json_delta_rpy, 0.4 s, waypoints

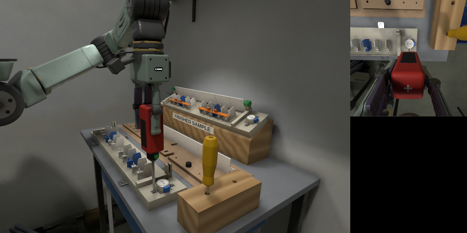R 505 -299 203, 0 0 -100, -6 -100 0, 41. Base. Camera 276 -689 339, 59 76 -26, 79 -61 1

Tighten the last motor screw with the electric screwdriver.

{"arm": {"position": {"x": 10.3, "y": -10.4, "z": 45.0}, "rotation": {"roll": 0.2, "pitch": -0.2, "yaw": -1.3}, "grip": 0.25}, "base": {"forward": 0.1, "left": 0.0, "turn_left": 0.0}}
